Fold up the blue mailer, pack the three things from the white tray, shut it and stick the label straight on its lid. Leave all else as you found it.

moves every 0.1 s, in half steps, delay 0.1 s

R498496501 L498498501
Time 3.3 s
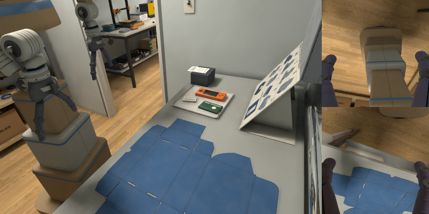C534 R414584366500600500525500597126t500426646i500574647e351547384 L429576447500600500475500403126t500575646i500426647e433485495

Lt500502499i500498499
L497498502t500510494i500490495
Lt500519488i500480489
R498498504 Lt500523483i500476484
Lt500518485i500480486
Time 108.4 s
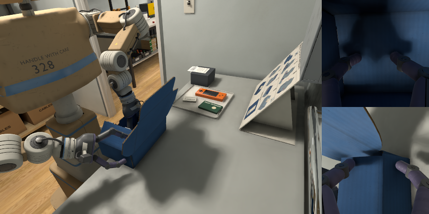C534 R461611358585541532474586457067t500458646i500542646e357558311 L470628399522597488450501413047t500532646i500469647e471532449

R503500508494502501500 Lt500503501
R505502511486504504500i500495500
R505508516467508511500t500505500i500495500
R506514517449512520500t500505500i500495500
R505520520436512526500t500505500i500495500 Li500492502
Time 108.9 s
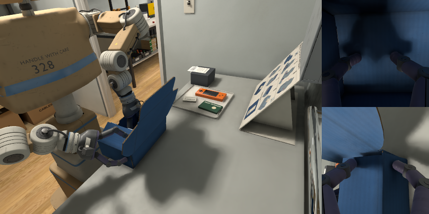C534 R462613360583553517466574442057t500462646i500535646e364557312 L470628399522597488450501413047t500532646i500469647e472532449

R504526518427510531500t500505500i500499500e625466545
R503524512433508528500t500505500i500501500e632462561 Lt500502501
R502516503448506518500t500505499i500491499e601478560
R501514497460504515500
R497516495465504515500t500505499i500490498
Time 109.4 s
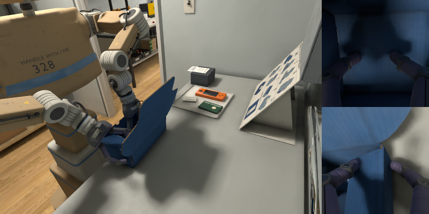C534 R463619361572567482452530418044t500467646i500528646e389551324 L470628399522597488450500413047t500532646i500469647e471531449

R496518493464504513500t500506499i500493499
R496514493466504509500t500506499i500495499
R494510494469502507500t500505500i500496500
R494504494475502506500t500506500i500495500
R494500494484502505500t500506499i500494499 Li500492501
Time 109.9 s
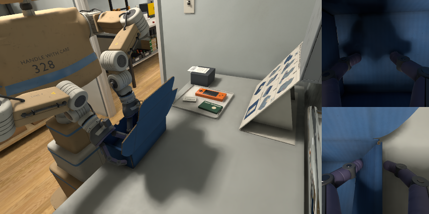C534 R462622359567564463450502414028t500474645i500519645e398558337 L470628399522597488450500413047t500532646i500469647e471531449

R496498493t500508499i500493499
R496498493t500509498i500492498
R494498494498502501500t500510498i500492498
R495496496t500511498i500492498
R496494498t500511497i500492497 Li500492502
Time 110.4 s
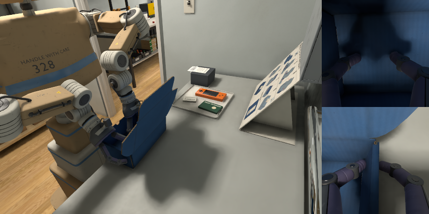C534 R461622358566564461449500414015t500478645i500510643e398559338 L470628399521597487450500414047t500532646i500469646e472532449

R497492499t500513496i500492497
R497492499t500514496i500490496e511478503
R497492499t500515495i500489495e514470503
Rt500515495i500487495e510478501
R498492497t500516494i500485493
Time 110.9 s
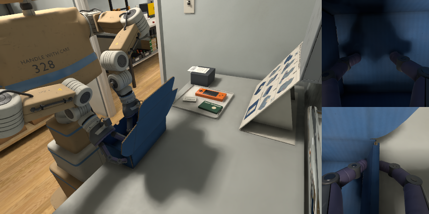C534 R461622358566564461449500414012t500480645i500510643e400556339 L470628399521597487450500414047t500532646i500469646e472531449

Rt500516494i500484493
Rt500517494i500483492
Rt500518493i500482491
Rt500519492i500481490
Rt500519492i500479489
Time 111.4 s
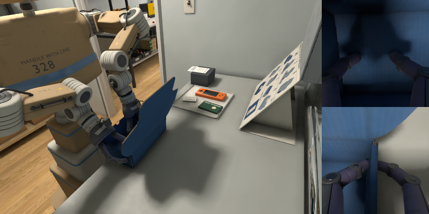C534 R461621358566565461449500414003t500486644i500506643e400555339 L470628399521597487450500414047t500532646i500468646e472531449

R498490501t500516493i500479489e506486501
Rt500517492i500478487e507482503
R498490501t500519491i500476486 Lt500503500i500492502
Rt500520490i500476485e507482503
R498492501t500521490i500475484
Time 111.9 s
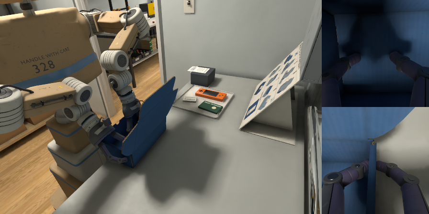C534 R461621358566564461449500414003t500486645i500506643e402553340 L470628399521597487450500413047t500532646i500468646e472531449

Rt500522490i500474484
Rt500522489i500473483
Rt500523489i500472482
Lt500502501
R498496501497500499500t500521490i500475485e505492504
R497502502493500500500t500517492i500479488e515488524 Lt500502502
R498508504487500501500t500515494i500482491e528484537
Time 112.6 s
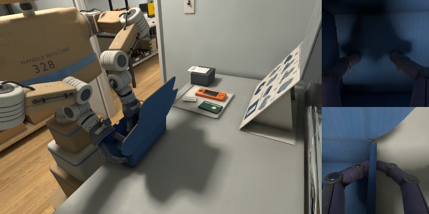C534 R461621358566563460449498414003t500486645i500506644e404551342 L470628399521597488450500413047t500532646i500468646e471531449

R498512504487500501500t500513495i500485492e527484544
R499514503488502503500t500511495i500486493e526486545 Lt500503501
R498518501490502504500t500510496i500487494e518494536 Li500493502
R496522500492500503500t500508497i500488495e510504524
R496522500497500502500e506502517
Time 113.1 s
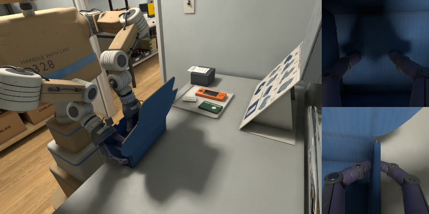C534 R461623358566559454450489414004t500487644i500508644e409548352 L470628399521597487450500413047t500532647i500469647e472532449

R496520500t500507498e504500510
R496518500e500504504 Lt500502500
R496520500e499508503
R496518500t500508497i500490496
R496518500
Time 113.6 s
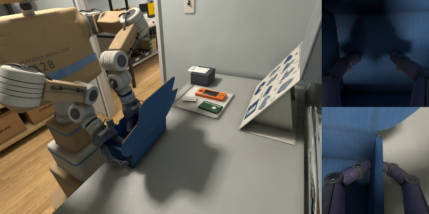C534 R461625358565560454450489414004t500487645i500508644e410547353 L470628399522597488450500413047t500532646i500469647e471532449

hold
hold
hold
R497516499
Rt500506498i500492497 Li500492502
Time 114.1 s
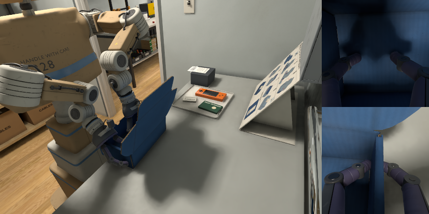C534 R461626358564561454450489414004t500487645i500508644e410546352 L470628399522597488450500413047t500532646i500469647e471532449

R496512498t500502499i500497499 Lt500501500
Rt500499500i500501500
R497510499t500497500i500503500
Rt500495500i500505500
Rt500491500i500511501
